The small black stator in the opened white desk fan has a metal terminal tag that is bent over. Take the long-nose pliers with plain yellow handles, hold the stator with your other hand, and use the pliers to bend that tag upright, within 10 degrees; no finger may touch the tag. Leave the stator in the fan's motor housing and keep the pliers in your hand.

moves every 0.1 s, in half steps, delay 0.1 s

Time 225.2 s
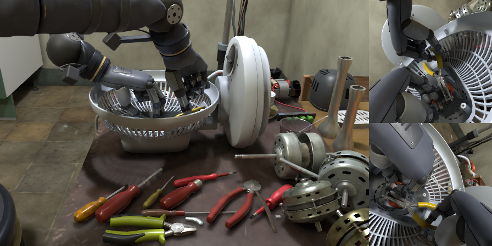C527 R507577412526593475515522596000t515536624i516556626m507545563r490543556l478542551e434516351 L486587424532595503406532493005t515462622i524443624m506441624r490459561l479459555e424530496

R503504501500498500500
R502502499498498501500
Rt504517494i503483493
R504502498498498501500
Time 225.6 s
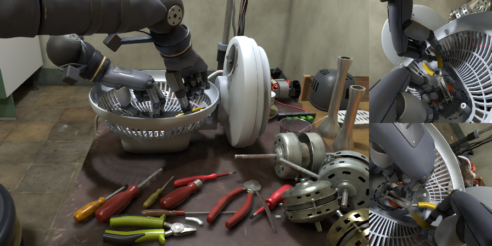C527 R507578412527593475514522597000t515536624i516556626m507545563r490543556l478542551e434517352 L486587424532595503406532493005t515462622i524443624m506441624r490459561l479459555e424530496

R504502498496498502500
hold
hold
hold
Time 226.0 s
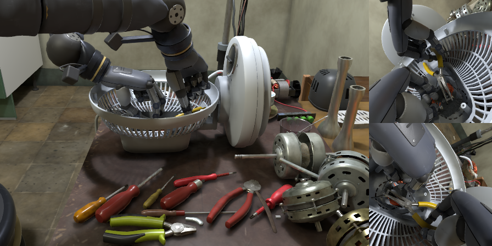C527 R507578411526593474513524596000t516536624i516556626m507545563r490543556l478542551e434516353 L486587424532595503406532493005t515462622i524443624m506441624r490459561l479459555e424530496

R502502499502500499500
R500502500503500497500
R500504500503500497500
R502504499503500497500
R502504499501500497500
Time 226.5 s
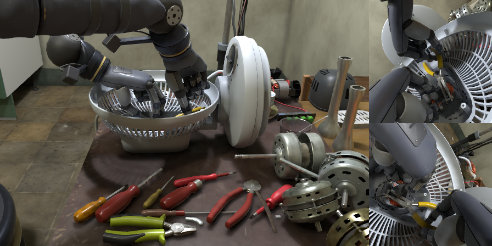C527 R507578411528593475513522597000t516536624i516556626m507545563r490543556l478542551e434517350 L486587424532595503406532493005t515462622i524443624m506441624r490459561l479459555e424530496

R502502499499498498500
R502502499498498501500
R504502498496498502500
hold
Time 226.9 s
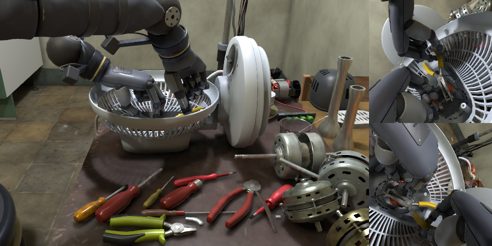C527 R507578411529592475512522597000t516536624i516556626m507545563r490543556l478542551e434517350 L486587424532595503406532493005t515462622i524443624m506441624r490459561l479459555e424530496

hold
hold
hold
R502502499503498501500
hold
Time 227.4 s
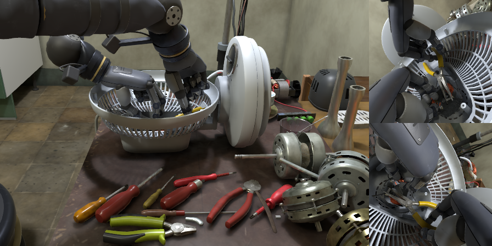C527 R507578411529592475511522597000t516536624i516556626m507545563r490543556l478542551e434517350 L486587424532595503406532493005t515462622i524443624m506441624r490459561l479459555e424530496

R502502499503498503500t501517494
R502502499
hold
R502504499501500502500
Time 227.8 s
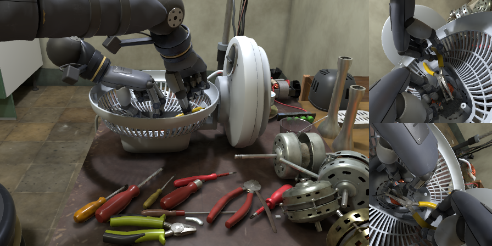C527 R507578411528593477510521597000t516536624i516556626m507545563r490543556l478542551e434517350 L486587424532595503406532493005t515462622i524443624m506441624r490459561l479459555e424530496

hold
hold
R502502499499502498500
R501500502496502495500
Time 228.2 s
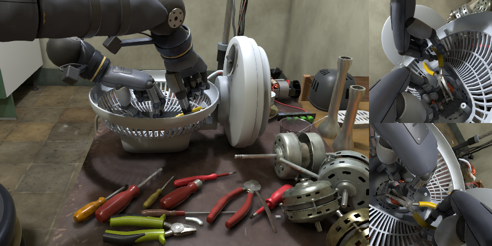C527 R507578411528593477510521597000t516536624i516556626m507545563r490543556l478542551e434517350 L486587424532595503406532493005t515462622i524443624m506441624r490459561l479459555e424530496

R501498502496502495500
R501496502494502496500
R503498501494502496500
R503498501495502498500
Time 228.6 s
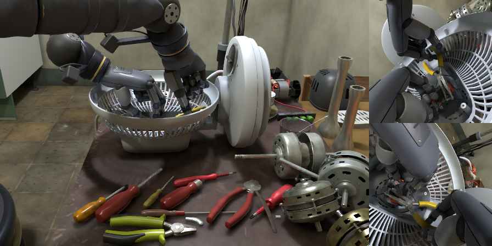C527 R507577411531591473512524596000t516536624i516556626m507545563r490543556l478542551e434516350 L486587424532595503406532493005t515462622i524443624m506441624r490459561l479459555e424530496

R503500501496500500500
R503500501496500500500
R503502501496500500500
hold
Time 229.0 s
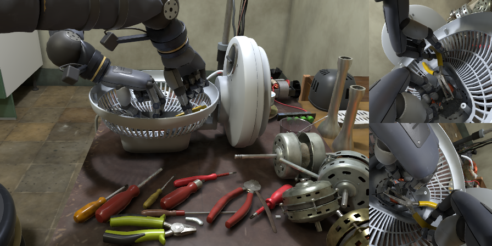C527 R507577411531590470513528595000t516536624i516556626m507545563r490543556l478542551e434515351 L486587424532595503406532493005t515462622i524443624m506441624r490459561l479459555e424530496

hold
R502502499498500501500
hold
R503502503498498501500
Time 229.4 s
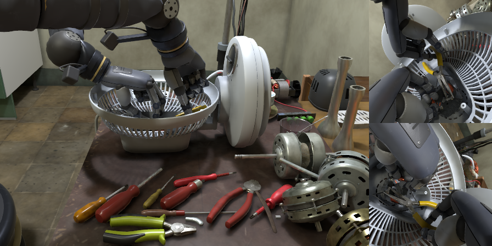C527 R507576411531590469513529595000t516536624i516556626m507545563r490543556l478542551e434515352 L486587424532595503406532493005t515462622i524443624m506441624r490459561l479459555e424530496

R503502503496498502500
R504502505496498502500
R504502505497496499500
R503504503500494500500
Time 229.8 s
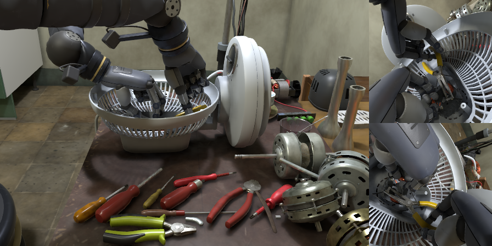C527 R508576412532589468511531595000t516536624i516556626m507545563r490543556l478542551e434515354 L486587424532595503406532493005t515462622i524443624m506441624r490459561l479459555e424530496

hold
R503502501502498499500
hold
hold
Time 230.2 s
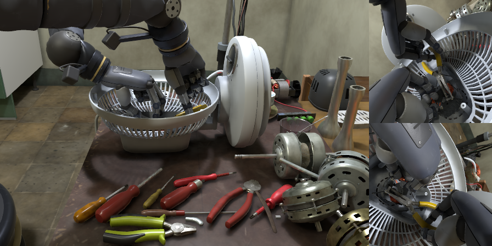C527 R508577412533589469509530595000t516536624i516556626m507545563r490543556l478542551e434515354 L486587424532595503406532493005t515462622i524443624m506441624r490459561l479459555e424530496

R503504501t501513495i502488495
Rt500505499i501496499
Rt500499500i500501500
R503502501t500498500i500502500
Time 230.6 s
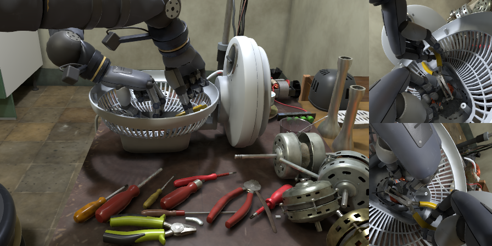C527 R508577412533589469509530595002t516534625i516557626m507545563r490543556l478542551e434515354 L486587424532595503406532493005t515462622i524443624m506441624r490459561l479459555e424530496

hold
hold
Rt500498500i499503500
Ri499502500
Ri499503500m500500501
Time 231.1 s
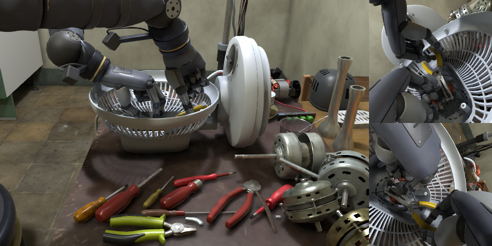C527 R508577412533589469509530595005t516532625i516559625m507545563r490543556l478542551e434515354 L486587424532595503406532493005t515462622i524443624m506441624r490459561l479459555e424530496

Rt500501500m500501504r500500503l500500503
Rt499498500i499504500m500500505r500498506l501498505
Rm500499508r500496505l500499503
R501504502t499498500i500502500r500498505l501498505
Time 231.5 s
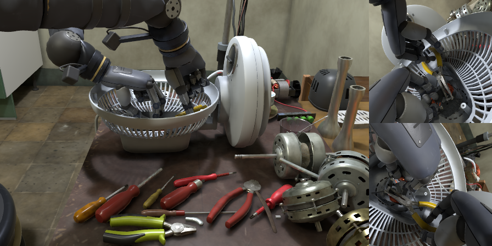C527 R508577412533589469509530595008t516531625i515563626m507545567r490542560l478541555e434515354 L486587424532595503406532493005t515462622i524443624m506441624r490459561l479459555e424530496

Rm500500503r500501503
Rt500499500i500501500m499500502r500501503
R503502501m499500502r500500502l500500502
hold
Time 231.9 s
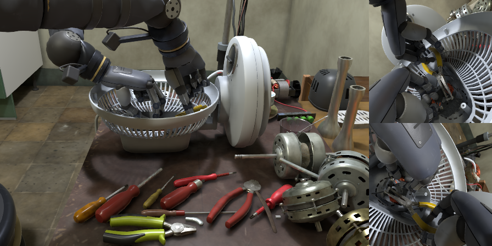C527 R508577412533589469509530595010t515529625i515565626m506544572r490541564l479539558e434515354 L486587424532595503406532493005t515462622i524443624m506441624r490459561l479459555e424530496

Rr500499501
Rm500500501
Rr500500501
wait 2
R500500500t500498500i500501500
R501498502t500496500i500503500
R499492503t500497500
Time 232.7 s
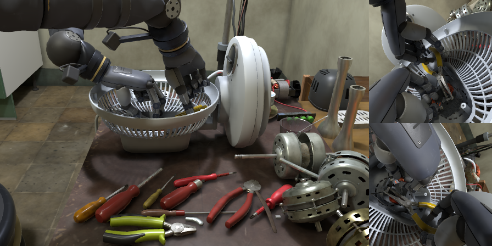C527 R508576413533589469509530595012t515528625i515566626m506544574r490541566l478539559e434515354 L486587424532595503406532493005t515462622i524443624m506441624r490459561l479459555e424530496

R496488506t500497500i500503500
R496486506t500497500i500503500
R496488506
R496492506499496503500t500496500i499505500
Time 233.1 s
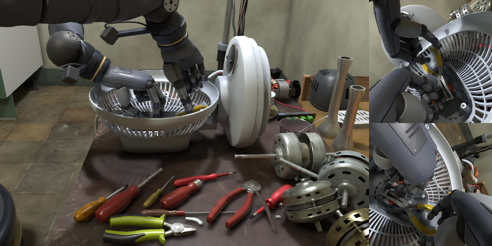C527 R507574414533589469509530595018t515524625i516569626m506544574r490541566l478539559e434513354 L486587424532595503406532493005t515462622i524443624m506441624r490459561l479459555e424530496

R498498505500494504500i499503500
R499502507502492504500t500495500i499505500
R499504507501492502500t500497500i500502500
R498504505501490502500t500494500i500505500
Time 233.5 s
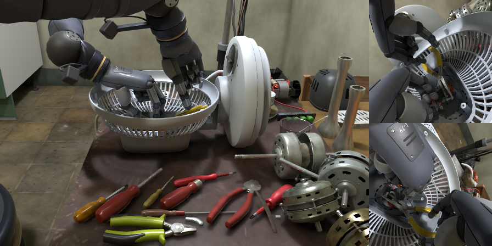C527 R506573415533590471504529595024t515520625i515574626m506544574r490541566l478539559e434514355 L486587424532595503406532493005t515462622i524443624m506441624r490459561l479459555e424530496

R498506505500490504500t500498500i500502500
R498508505500490504500t500494500i500506500
R499508507502490504500t500498500i500502500
R501508506502490504500t500494500i500506500
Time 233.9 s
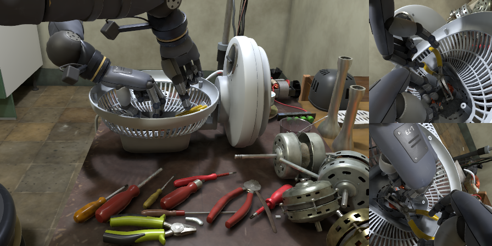C527 R505574416533591473496529596031t515515625i515579626m506544574r490541566l478539559e434515357 L486587424532595503406532493005t515462622i524443624m506441624r490459561l479459555e424530496

R502510504500490504500t500497500i500502500
R500510504499490503500t500494500i500506500
R500510504501492502500t500497500i500503500
R502508504501494502500t501495500i500505500
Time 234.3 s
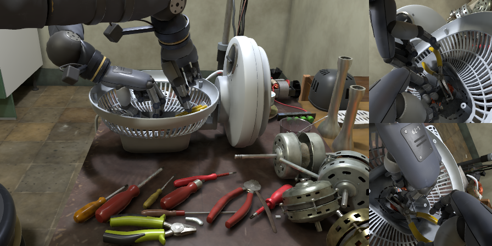C527 R505575417533591476489529595039t514510625i515583626m506544574r490541566l478539559e433517359 L486587424532595503406532493005t515462622i524443624m506441624r490459561l479459555e424530496

R501508502501494502500
R501506502501496502500
hold
hold
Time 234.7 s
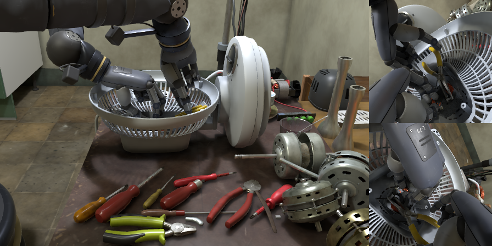C527 R505576418532592478485528595044t515507625i515587626m506544574r490541566l478539559e433517361 L486587424532595503406532493005t515462622i524443624m506441624r490459561l479459555e424530496

R504508498498502501500
R507514497496504500500
R507516497494506501500
R506514498494506501500t500502500i500499500
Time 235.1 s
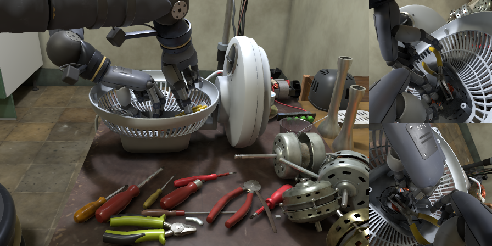C527 R505578417532592475487530595044t515506625i515587626m506544574r490541566l478539559e433518363 L486587424532595503406532493005t515462622i524443624m506441624r490459561l479459555e424530496

R504510500494504501500t500504500i500497500m500500499r500500499
R505508502494502501500t500503500i500499500m500499500r500499500
R505506502493502499500t500502500i500499500
R503506501493500499500t500505500i500496500m500500498r500500498l501500498
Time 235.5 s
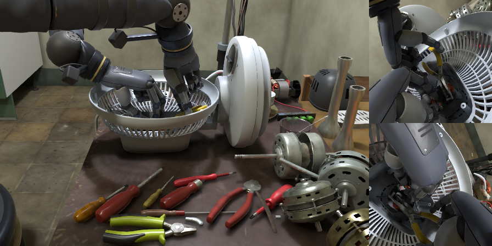C527 R506579417531590470489534593040t515509625i515585626m506544574r490540566l478539559e432518367 L486587424532595503406532493005t515462622i524443624m506441624r490459561l479459555e424530496

R503506501493500499500t499500500i500500499m501500500r500501500l501500500
R503504501495502498500t500505500i500495500m500500499r500501499l500500499
Rt500498500i500501500m500500502r500500501l500500501
R502502499498500501500r500500501
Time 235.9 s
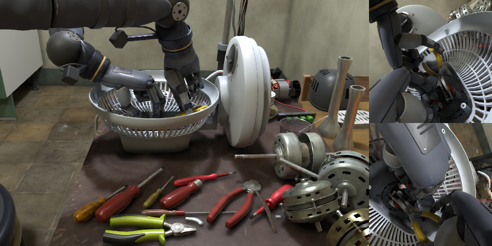C527 R506580417532589466491538592036t515512625i515583625m506543573r490541565l479539559e432518369 L486587424532595503406532493005t515462622i524443624m506441624r490459561l479459555e424530496

Rm500500501
hold
R502504499
R502504499504500500500
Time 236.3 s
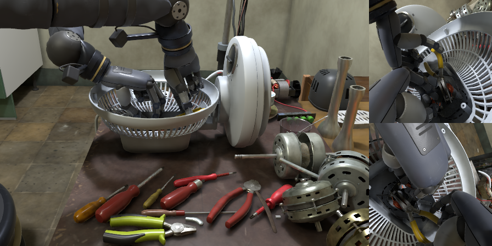C527 R506580417532588466490539592039t515510625i515584626m506543574r490540566l479539559e432518370 L486587424532595503406532493005t515462622i524443624m506441624r490459561l479459555e424530496

R501506497509500501500
R501508497510498502500
R499508498508496503500
R500508500505496502500t500504500i501496500m500500499r500500499l500500499
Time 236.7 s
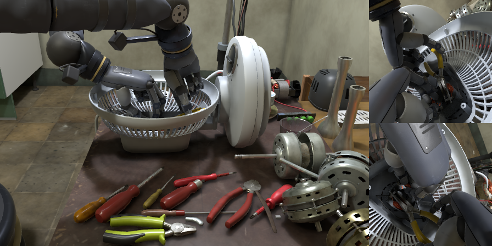C527 R506580417531590471489534594039t515510625i515583626m506543574r490540566l479539559e432519366 L486587424532595503406532493005t515462622i524443624m506441624r490459561l479459555e424530496

Rm500500497r500500497l500500498
R503504501501498502500i500496500l500500497
Rt500501500i500501500m500500501r500500501l500500501
Ri499501500
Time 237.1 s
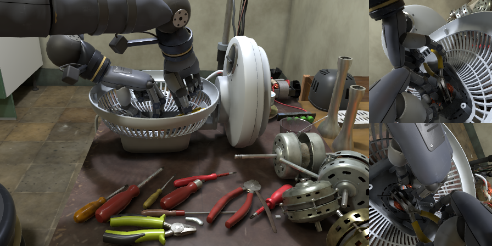C527 R506581417531591473487532594036t515511625i515581626m506543572r490540563l479540557e432520366 L486587424532595503406532493005t515462622i524443624m506441624r490459561l479459555e424530496

Rl500500502
R500504500500502500500
R499504498502506499500
R498504496506510498500t499500500e507494466
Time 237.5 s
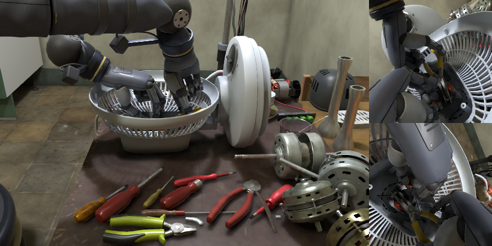C527 R506581417531591473488532594037t515510625i515582626m506543574r490540566l478539559e432520364 L486587424532595503406532493005t515462622i524443624m506441624r490459561l479459555e424530496

Rt500504500i501496500m500500499r500500499l501500499
Rm500500497r500500497l501500498
Rl501500497
Rt500504499i500496499m500500497r500500497
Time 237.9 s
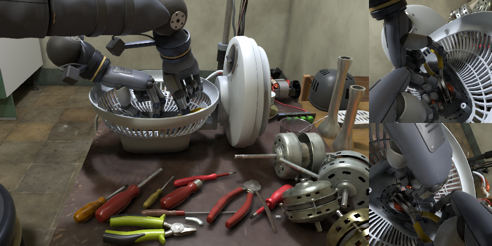C527 R506581417531591474492530595035t515512625i515581626m506544572r490540564l479539558e433519361 L486587424532595503406532493005t515462622i524443624m506441624r490459561l479459555e424530496

Rm500500497l500500498
Ri500495500r500501498
Ri500496500
Ri500497500
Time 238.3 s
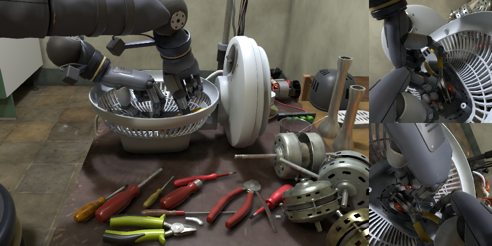C527 R506581417531591474492530595034t515513624i515580625m506544569r490541561l479540556e433519361 L486587424532595503406532493005t515462622i524443624m506441624r490459561l479459555e424530496

Rt500502500i500499500m500500501r500500501
Rl500500501
R500500500t500501500m500500502r500500502
Rm500500502l500500502
Ri500499500
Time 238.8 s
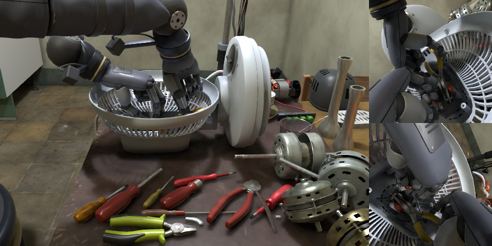C527 R505581417531591474492530595034t515513624i515580625m506543571r491541563l479539557e433519361 L486587424532595503406532493005t515462622i524443624m506441624r490459561l479459555e424530496

Rm500500502r500499501
Rt500501500
Rr500500501l500500501
hold
R500500500498500496500
R498498501496500495500
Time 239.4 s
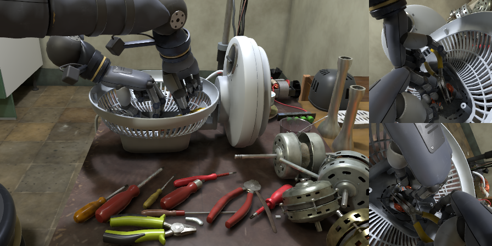C527 R505581417532591474492530595034t515512624i515580626m506543573r491541564l478539558e433518360 L486587424532595503406532493005t515462622i524443624m506441624r490459561l479459555e424530496

R499498503493502494500
R502498504491504495500
R502498504489504494500r499500501
R501498502490504496500
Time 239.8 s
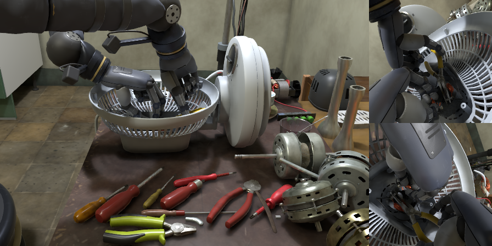C527 R505580417535588467496536593034t515513624i515580626m506543573r490541564l478539558e433517361 L486587424532595503406532493005t515462622i524443624m506441624r490459561l479459555e424530496

R502498504491504495500e499502509
R503500503492502497500t500500501i500501500m500500502r500500501l501500501
R503502503493500499500
R503502501495500498500
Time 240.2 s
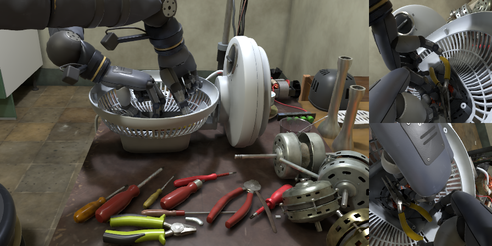C527 R505579417537585462498542591034t515513625i515580625m506543574r490541566l479539559e433517363 L486587424532595503406532493005t515462622i524443624m506441624r490459561l479459555e424530496

hold
hold
R501500502501502502500t500501499i500498500
R499498503502506506500t500502499
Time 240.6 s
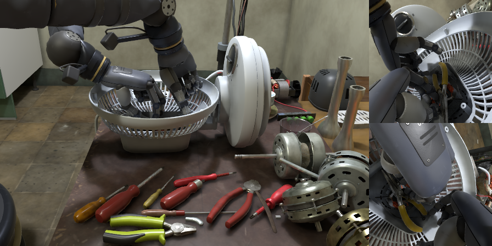C527 R505579417537584461499543590034t515513625i515580625m506543574r490541566l479539559e433516363 L486587424532595503406532493005t515462622i524443624m506441624r490459561l479459555e424530496

R494498501503512512500t501507499i501492499m500500498r500500499l500500499
R490500498505518517500t500506500i500493500m500500499r500499500l500499500
R489502494505524522500t500509500i500495500m500501500
R490504491506526524500i500493500m500500501r500500501l500500501
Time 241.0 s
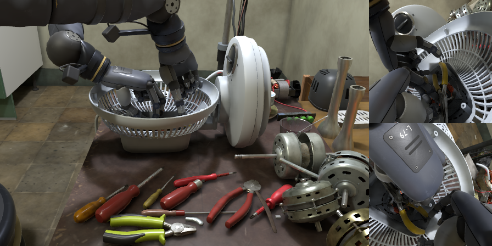C527 R503578417522589460506540592023t515520624i515573625m506543573r490540566l479539559e432516366 L486587424532595503406532493005t515462622i524443624m506441624r490459561l479459555e424530496

R490506491506526524500t500509500i500495500
R492506491507524521500t500503500i500495500
R492510491505520517500t500503500i500496500
R495516489503514512500i500498500
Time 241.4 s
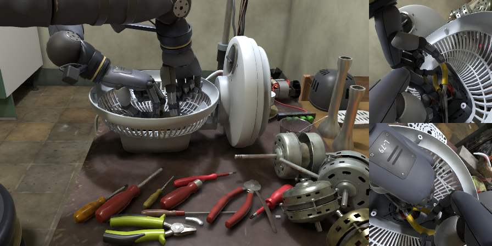C527 R500580415501593462516537591014t515526624i515568625m506543574r490540566l479539560e431518371 L486587424532595503406532493005t515462622i524443624m506441624r490459561l479459555e424530496

R499520492501506506500t500507498i501493498m500500499r500500498l500500498
R501520493t500502500i500498500m500500501r500500499l501500500
R502516495t500503499i500496499m500500499l500500499
Rt500499501i499501501m500500501r500500501l500500501
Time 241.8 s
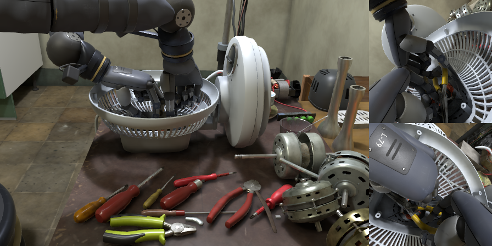C527 R499583413498593462518537591009t515530624i516564625m506543574r490540565l479539559e431520372 L486587424532595503406532493005t515462622i524443624m506441624r490459561l479459555e424530496

R502504499t500502500i500498500
Rt501507498i501493498m500500497r500500498l501500498
Rt500503500i500496500m500501500r500500501l501500500
Rt500502501i500498501m500500501r500500501
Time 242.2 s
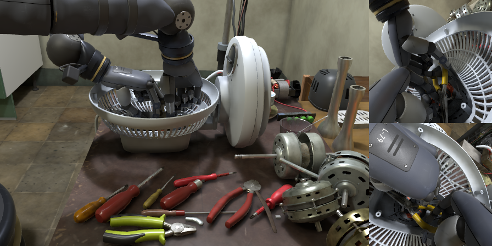C527 R499583413498593462517537591002t516534623i516559624m506543572r490540565l479539558e431520372 L486587424532595503406532493005t515462622i524443624m506441624r490459561l479459555e424530496

Rt499495502m500500502r500500501
Ri500497501
Ri500495500
Rt500498500i501494500
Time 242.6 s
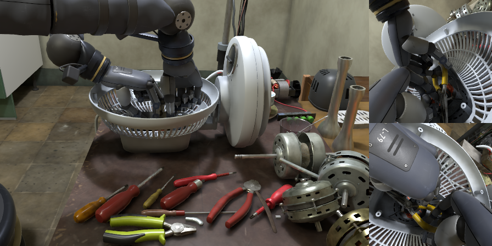C527 R499583413498593462517537591006t515530625i516558626m506543574r490540566l479539559e431520372 L486587424532595503406532493005t515462622i524443624m506441624r490459561l479459555e424530496

Ri501493500
Rt501506499i501495499
Rt501513497i502490496m500500498r500500498l500500498
Rt502519495i503485493m500500497r500500497l500500497
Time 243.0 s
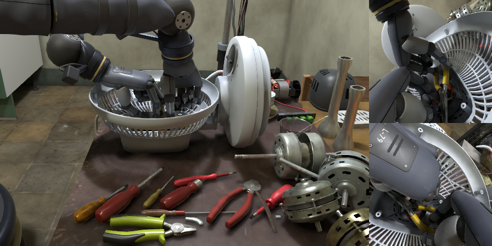C527 R499583413498593462517537591002t515531625i517552626m506543574r490540566l479539559e431520372 L486587424532595503406532493005t515462622i524443624m506441624r490459561l479459555e424530496

Rt501519494i502486493m500500497
Rt501522493i502483492m500500497r500500497l501501497
Rt502519494i503481492m500500497r500500497
Rm500500497l501501498
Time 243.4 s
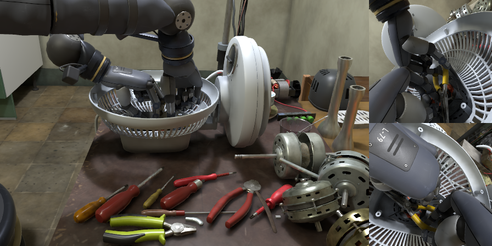C527 R499583413498593462518537591000t514534624i518554626m506544570r490540562l479540555e431520372 L486587424532595503406532493005t515462622i524443624m506441624r490459561l479459555e424530496

Ri502481492m500500497r500500497l500500498
hold
Rm500500497r500501497l500500498
hold
